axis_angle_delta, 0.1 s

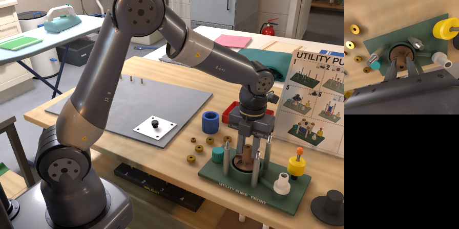R 415 -312 90, 0 -1 -100, -4 -100 1, 26. Base. Camera -275 -528 651, 70 47 -53, 54 -84 -4

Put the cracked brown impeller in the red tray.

position: 0.0 0.0 4.6; rotation: -0.60 -0.80 0.01 0.1; gripper: 0.0
